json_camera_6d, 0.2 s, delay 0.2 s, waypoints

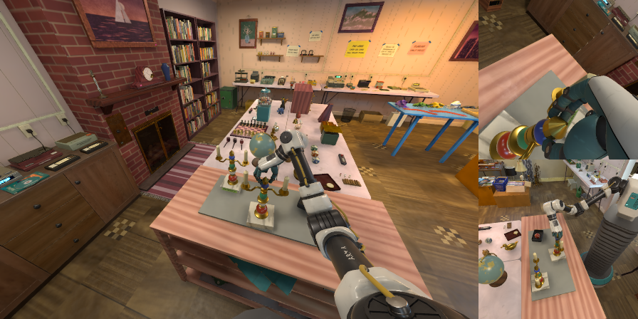R 118 95 717, 1 82 58, -100 -2 3, 27, tips 15 25 124, 24 66 125, 7 68 125, -10 40 66, -22 39 60. Base. Camera 1556, 0 -81 -58
{"arm": {"position": [0.118, 0.095, 0.717], "rotation": [-0.036, 0.579, -0.815, -0.999, -0.015, 0.033], "gripper": 0.027, "thumb": [0.015, 0.025, 0.124], "index": [0.024, 0.066, 0.125], "middle": [0.007, 0.068, 0.125], "ring": [-0.010, 0.040, 0.066], "little": [-0.022, 0.039, 0.060]}, "base": [0.000, 0.000, 0.000]}

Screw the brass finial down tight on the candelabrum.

{"arm": {"position": [0.118, 0.094, 0.717], "rotation": [0.120, 0.574, -0.810, -0.993, 0.068, -0.099], "gripper": 0.025, "thumb": [0.015, 0.025, 0.124], "index": [0.024, 0.067, 0.125], "middle": [0.007, 0.061, 0.125], "ring": [-0.010, 0.040, 0.066], "little": [-0.022, 0.039, 0.060]}, "base": [0.000, 0.000, 0.000]}
